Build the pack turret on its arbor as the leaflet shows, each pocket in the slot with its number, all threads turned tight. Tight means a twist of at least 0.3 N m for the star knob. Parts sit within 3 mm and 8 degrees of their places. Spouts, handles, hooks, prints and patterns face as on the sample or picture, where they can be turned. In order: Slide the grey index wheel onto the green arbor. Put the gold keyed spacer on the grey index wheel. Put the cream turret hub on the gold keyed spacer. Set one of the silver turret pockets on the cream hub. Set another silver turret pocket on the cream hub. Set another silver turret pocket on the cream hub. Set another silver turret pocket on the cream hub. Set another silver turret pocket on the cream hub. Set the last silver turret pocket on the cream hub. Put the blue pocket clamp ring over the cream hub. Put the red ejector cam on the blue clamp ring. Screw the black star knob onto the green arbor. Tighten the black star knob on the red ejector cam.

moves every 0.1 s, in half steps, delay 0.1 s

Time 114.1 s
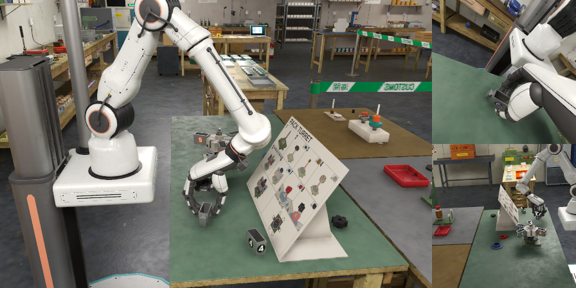C522 R494642480500600500402500521035t521538677i533595678m509594678r486557594l470555585e462501496

R498502500t500506500m500495500
Rt500505500i500495500m500495500
Rt500506498i500497499m500498499
Rt502521493i499491497m500492496r500501497l500501497
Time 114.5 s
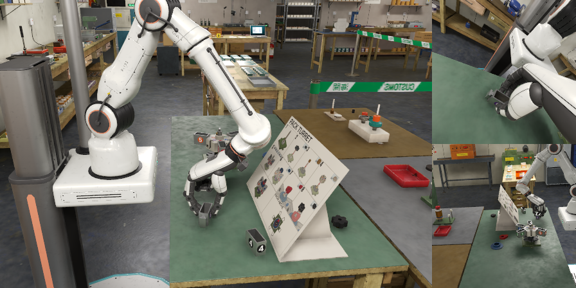C522 R494642480500600500402500521026t521542677i533590678m509590678r486557594l470555585e462501496

Rt503534488i498485495m499486494r500500496l501500496
Rt504537486i497482494m499483493r500500496l501501496
R500496500r500500496l501501496
R500488500i497481494m499482493r500500496
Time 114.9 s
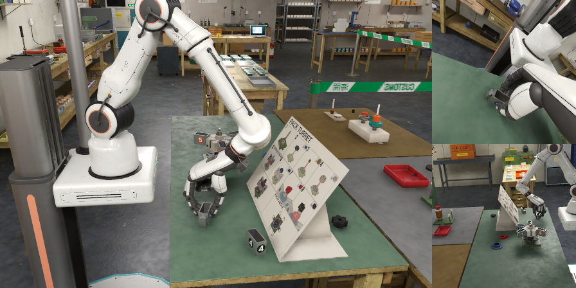C522 R494643480500600500402500521023t521545676i533590678m509590677r486557590l470556580e462501496

R498474504500498500500r500501496l500501497
R497456518500486500500r500501496l500501497
R495444536500474500500
R494444558500460500500t504536486m500483493r499501496l500501497
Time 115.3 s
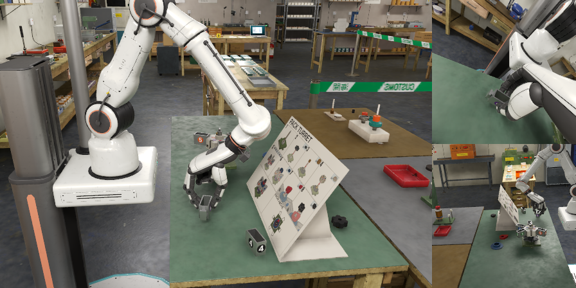C522 R494636482500600500401500514023t521545676i533590678m508590677r486558585l470558576e458499498

R493454574500450500500
R492462580500442502500r499501497l500501497
R493468578500440502500
R493474576500438500500r500502498
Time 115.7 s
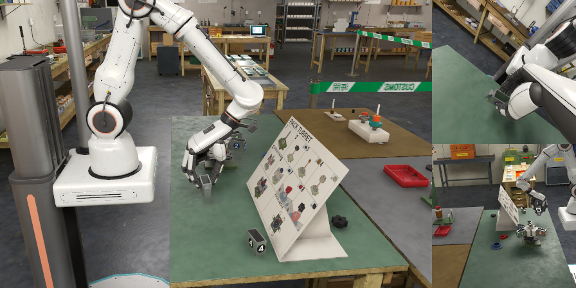C522 R493626498500600500403500474023t521545676i533590678m509590677r486559581l469559573e447494508

R495476572500438500500
R493478570500438500500
R495478570502438500500
R493478568502436502500
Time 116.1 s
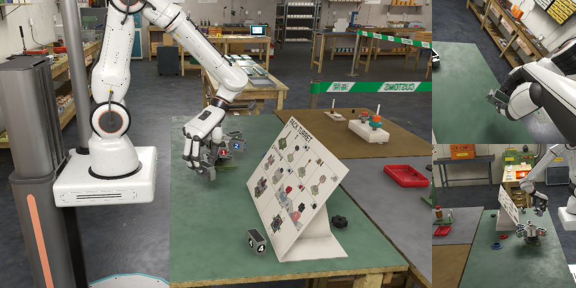C522 R492621514500600499427500432023t521545676i533589678m509590677r486560580l469559572e438491514

R495480566502438502500
R495480566502438500500
R495478568502436500500
R493478570502436500500
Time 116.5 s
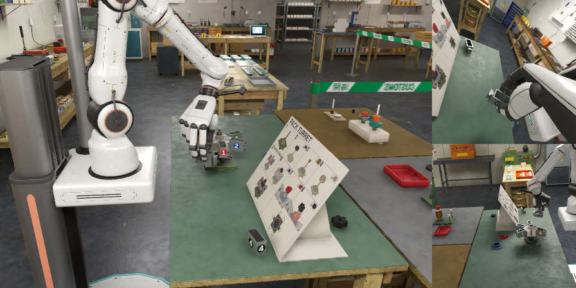C522 R491617527500600499462499408023t521545676i533589678m509590677r486560580l469559572e430490516

R495478570502438500500
R495478570502440500500
R495478572502442500500
R495480578502442500500
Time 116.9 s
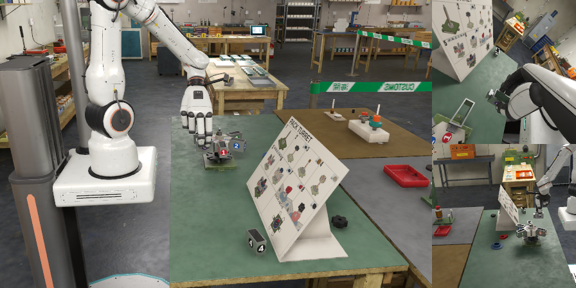C522 R490612546500600499515499401023t521545676i533589678m509590677r486560580l469559572e424489514

R494480582502444500500
R494486582504450500500
R495494576504460500500
R497510548504476500500
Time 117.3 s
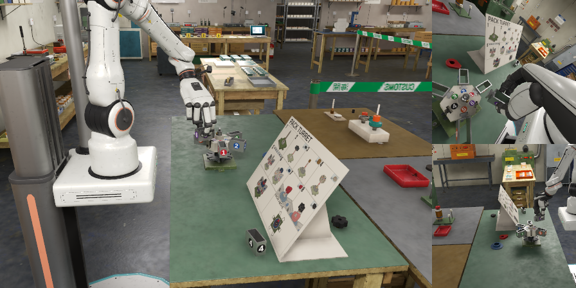C522 R488608564500600499553499415023t521545676i533589678m509590677r486560580l469559572e422489514

R499522520504488500500
R502522502
R502512498
hold
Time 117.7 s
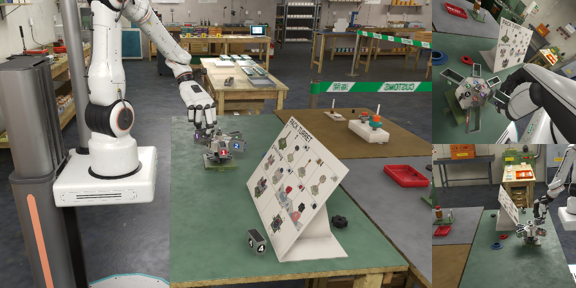C522 R488612569500600499561500420023t521545676i533589678m509590677r486560580l469559572e424490517

hold
hold
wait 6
R500498496
R500498494
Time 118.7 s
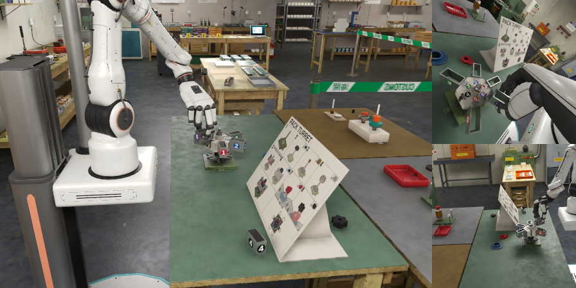C522 R488613569500600500560500420023t521545676i533589678m509590677r486560580l469559572e424490517

hold
hold
hold
R500502498498498498500
R498506496496498498500
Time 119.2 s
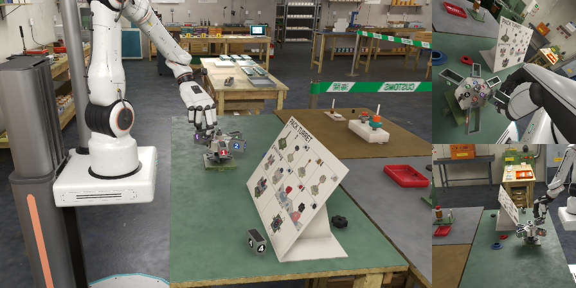C522 R488613568500600500560500420023t521545676i533589678m509590677r486560580l469559572e424490517

R498508494496498498500
R500508494
R498508498
R498506502
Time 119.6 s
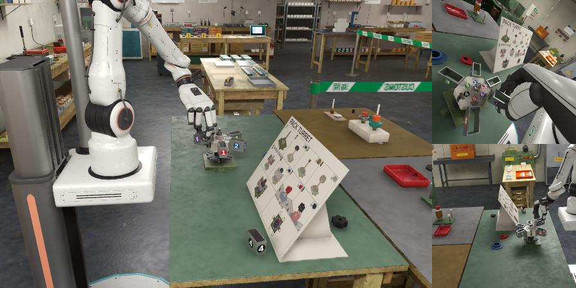C522 R488615568501600498561497421023t521545676i533589678m509590677r486560580l469559572e424490518

R498504502
R500504498
R502506496
R502506496
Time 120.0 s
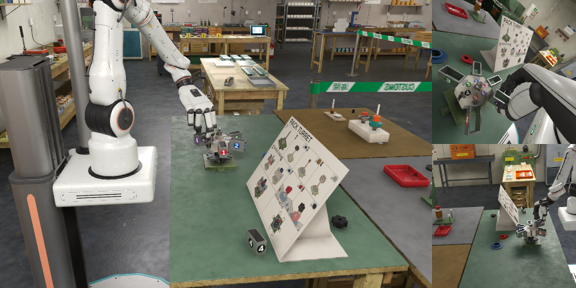C522 R488616568502600498561497421023t521545676i533590678m509590678r486560580l469559572e425490519

R500508498
R500510498m498482492r500501499
R498510498500502500500
R498510498
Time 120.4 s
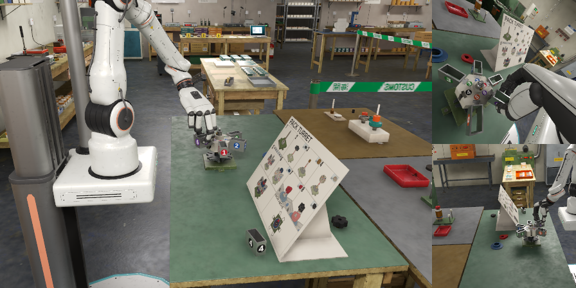C522 R488618568502600498561497421023t521545676i533589678m509590678r486561579l469559572e426490521

R498508498500502500500
R500508498
R498510498500502500500
R498510498
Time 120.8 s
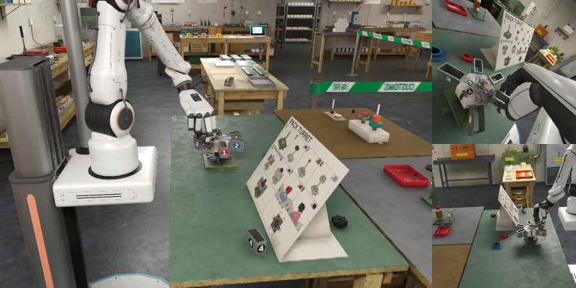C522 R488621569502600498560497420023t521545676i533590678m508590678r486561579l469559572e426491523

R498510498
R500510498
R500508498
R498506498
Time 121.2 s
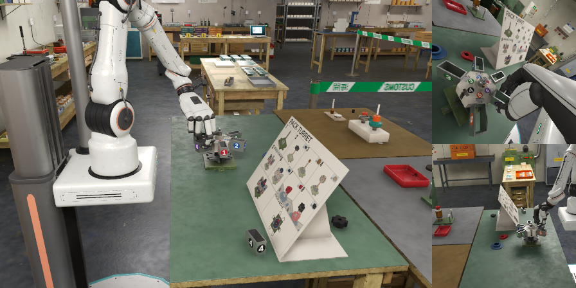C522 R488623569502600498560497420023t521545676i533590678m508590678r486561579l469559572e427491525

R498504498
R500502496
R500502496
hold
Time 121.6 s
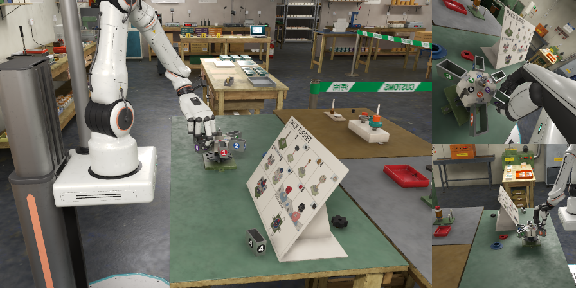C522 R488624569502600498560497420023t521545676i533589678m508590678r486561579l469559572e428491525

hold
Rt502518494i499490497m500491496
Rt499500500i500499500m500499500
R500500498t500499500i500501500m500501500
R500498498t500499500i500502500m500502500
R498490498t500499500i500503500m500502500
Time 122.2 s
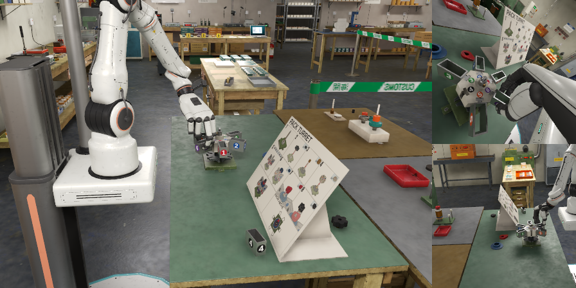C522 R488624569502600498560497420026t520543677i533590678m508591678r486561579l469559572e428491525

R500478496t500498500i500503500m500502500
R503456492500504500500t501491500i500508500m500508500r500498505l501498504
R505442482500508500500t501490500i500508500m500509500l500498504
R515454451500514500500m501507500r500496506l501498508
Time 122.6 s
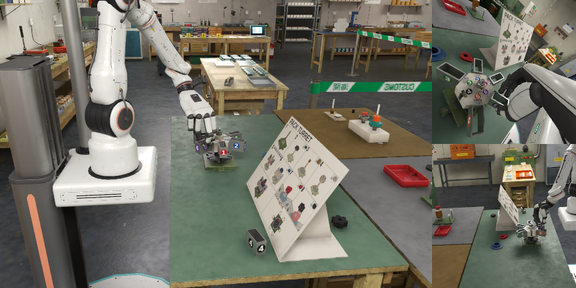C522 R488621568502600498559497420031t520541677i533594678m508593678r486561579l469559572e426491522

R528474418500524500500r500499507l501498506
R533492396500532500500l500500505
R536502390500538500500r500500506l500500502
R536508392498542500500r500500503l500500503
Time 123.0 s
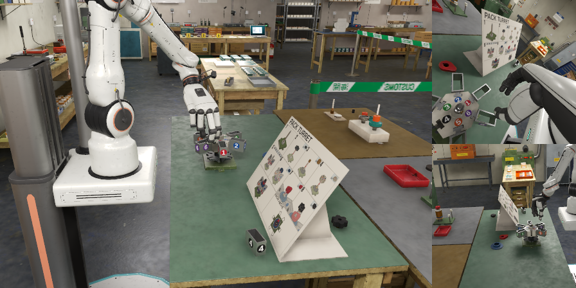C522 R493612553501600499544498410048t521532676i533601678m509602678r486557589l470556581e423489513

R534512392498546500500r500500503
R531514396498546500500
R533514396496548500500
R533514398496550500500
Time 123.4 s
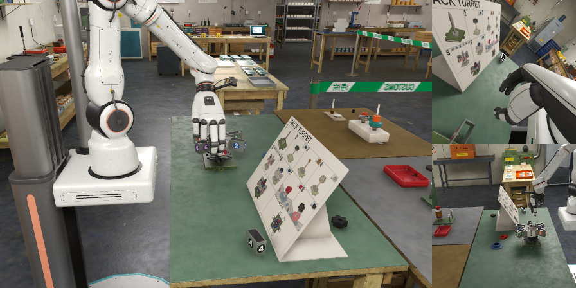C522 R501615530499600500513500401048t521532676i533601678m509602678r486557593l469556584e425489512

R533514400496550500500
R531514398496550498500
R531512400496550498500
R533512400498550498500
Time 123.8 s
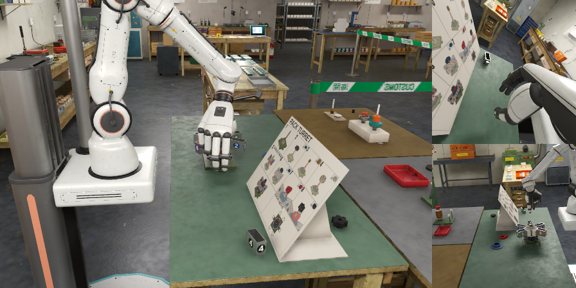C522 R508618508499600500476500403048t521532677i533601678m509602678r486558593l469556584e434491514

R533514400498550500500
R533514396496550500500
R533514398496548500500
R531514398498546498500
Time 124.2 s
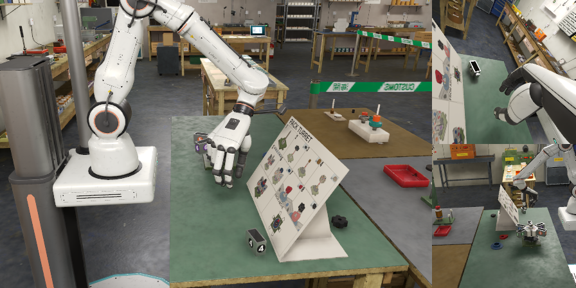C522 R515620486499600501441500419048t521532677i533601678m509602678r486558593l469556584e449494510

R531516394498544498500
R533518394498542500500
R535520394498538500500
R531524402498532498500
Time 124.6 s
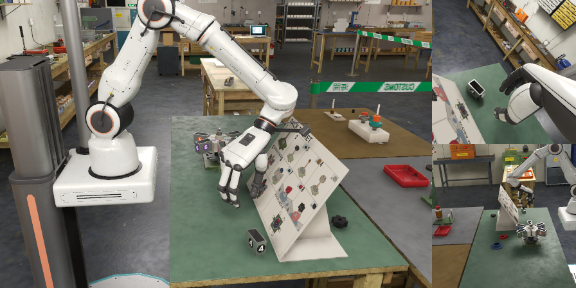C522 R521623467499600501420500440048t521532677i533601678m509602678r486558593l469556584e464502501

R524528419498524498500
R516530445496516498500
R508526474496508498500
R500518494
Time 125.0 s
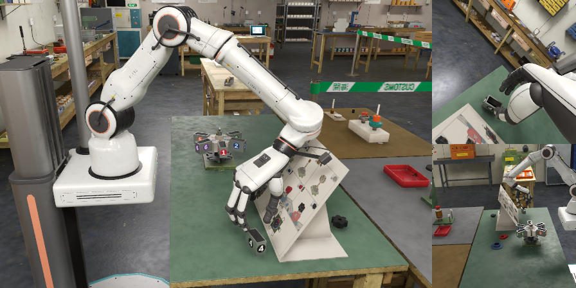C522 R528630446498600501408499461048t521532677i533601678m509602678r486558593l469556584e475511490

R498510500
hold
R498500502
hold
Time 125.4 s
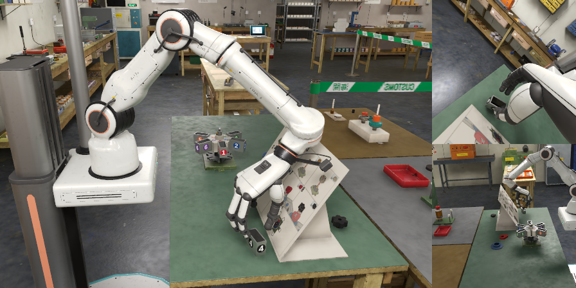C522 R529633445499600500407499462048t521532677i533601678m509602678r486558593l469556584e476512489

R498498500
hold
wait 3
R498498502
R496498504
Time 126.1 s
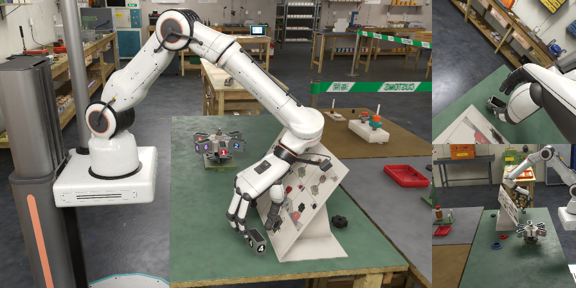C522 R529633445499600500407499462048t521532677i533601678m509602678r486558593l469556584e476512489

hold
hold
hold
R500506502t500505500i500495500m500495500
R500516504
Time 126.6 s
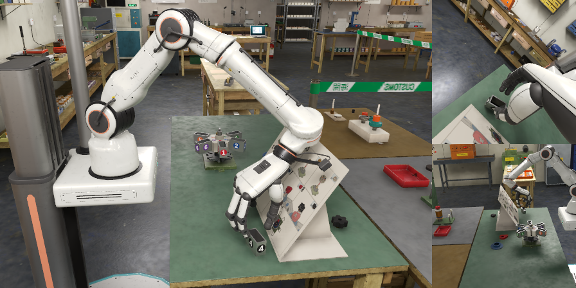C522 R528634445499600500407499462048t521532677i533601678m509602678r486558593l469556584e476512490

R500526504i500495500m500495500
R500530502500498498500t500502500i500498500
R498528500t501510498i500495499m500495498r500500498l501500498
R498520500t500501500i500499500m500499500r500500501l501500500
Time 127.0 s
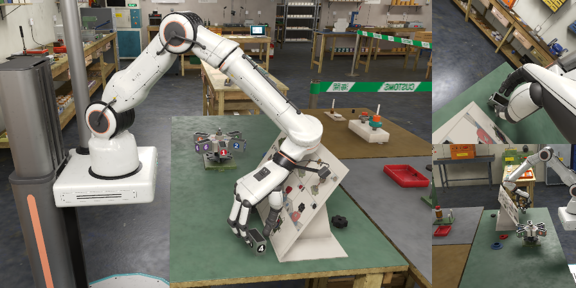C522 R529639446500600500408500462038t522537677i533595678m509596678r486558593l469556584e478514489

R498512500t500507499i500496499m500496499r500500498l501500499
R498506500t499496501i500502500m500501501r500500501l500499502
hold
Rl500500501
